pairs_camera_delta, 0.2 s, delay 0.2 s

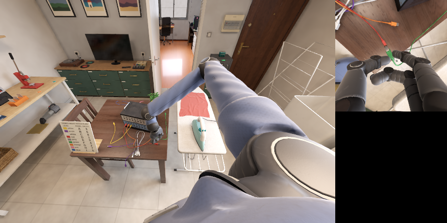R -76 225 988, 8 51 85, 63 -69 35, 0, tips 0 -13 167, 15 11 176, -15 -25 119. Base. Camera 1731, 0 -72 -69

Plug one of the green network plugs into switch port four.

position x=-24 y=+69 z=+3 rotation rx=+0.0 ry=+5.2 rz=+5.3 thumb thumb_x=+0 thumb_y=+8 thumb_z=-4 index index_x=+0 index_y=-13 index_z=-5 middle middle_x=+0 middle_y=+0 middle_z=+0 | base forward=+0 left=+0 turn_left=+0.0
